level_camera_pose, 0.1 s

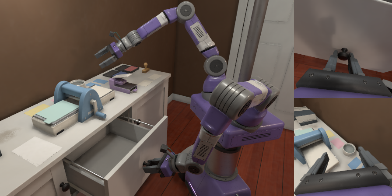R -258 371 1147, -85 48 -24, -39 -25 89, 94. L 7 697 694, -77 50 39, 45 -1 89, 35. Camera 1352, 0 47 89, 100 0 0
R436593537415548476461475589094 L502674423423550539545499589035

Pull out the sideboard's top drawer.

R427600538416553487472480594094 L510674418422550538544500590000
